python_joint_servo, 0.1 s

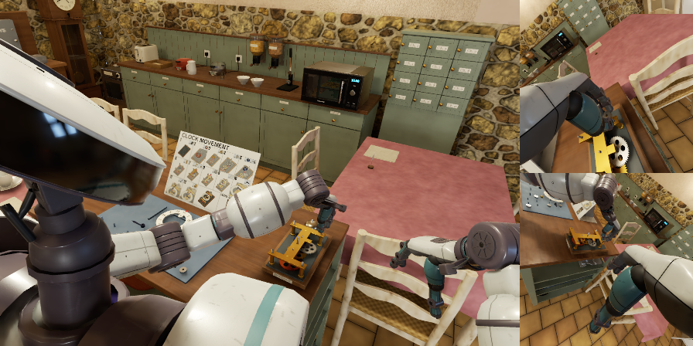R joints 10 55 26 124 75 -89 -10, 495 -457 250, -1 0 -100, 87 50 -1, 119, tips 21 -14 152, 30 130 154, 6 130 155. L joints 67 -1 -54 75 16 -80 43, 799 -215 123, 3 -1 -100, -98 20 -3, 13, tips 22 -41 153, 34 -74 155, 8 -74 154. Torso joints 542. Base. Camera -108 -245 837, 83 25 -50, 30 -95 3
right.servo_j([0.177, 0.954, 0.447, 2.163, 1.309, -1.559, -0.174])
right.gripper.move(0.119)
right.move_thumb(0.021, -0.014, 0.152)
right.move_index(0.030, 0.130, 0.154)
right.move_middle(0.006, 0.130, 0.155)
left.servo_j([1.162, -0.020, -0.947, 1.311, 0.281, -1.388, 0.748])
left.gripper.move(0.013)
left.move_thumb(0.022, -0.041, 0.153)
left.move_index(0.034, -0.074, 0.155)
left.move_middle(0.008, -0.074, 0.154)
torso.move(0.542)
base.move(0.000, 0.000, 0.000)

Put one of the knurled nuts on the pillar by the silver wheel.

right.servo_j([0.176, 0.952, 0.450, 2.162, 1.310, -1.559, -0.176])
left.servo_j([1.158, -0.020, -0.949, 1.311, 0.275, -1.382, 0.752])
left.gripper.move(0.000)
left.move_thumb(0.022, -0.053, 0.150)
left.move_index(0.033, -0.068, 0.153)
left.move_middle(0.008, -0.069, 0.152)
